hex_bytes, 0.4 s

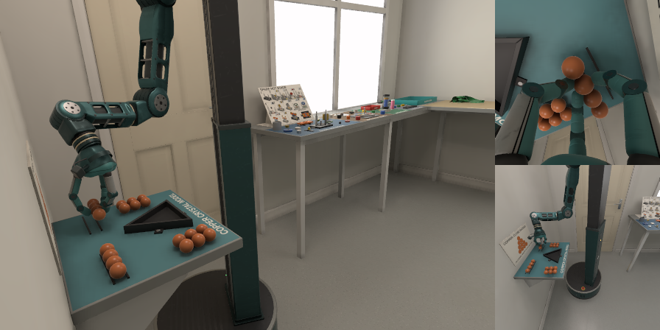R -399 305 695, -4 100 -4, -92 -2 40, 22, tips 0 -14 152, 27 15 153, -12 7 153. Base. Camera 356, -2 29 96, 100 6 0

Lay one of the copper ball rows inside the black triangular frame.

60F3CC7319525CE7FBF378008008007E27EE7EC8198007F3800800800
